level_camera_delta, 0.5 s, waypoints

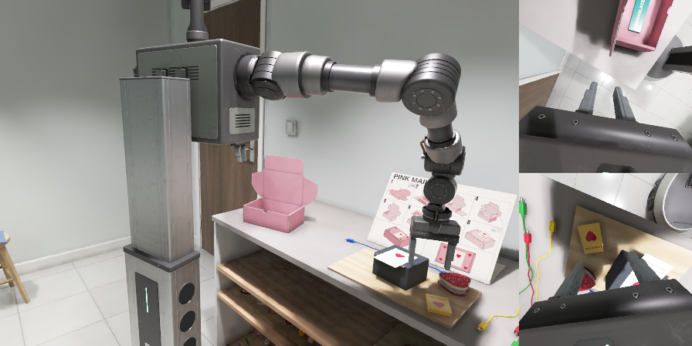R 472 420 813, -1 100 0, -96 -1 29, 79. L -82 285 1593, 15 98 -9, -54 1 -84, 30. Base. Camera 542, 0 22 98, 100 -2 0

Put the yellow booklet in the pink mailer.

R519565473500507500500 L500500500 B500500500
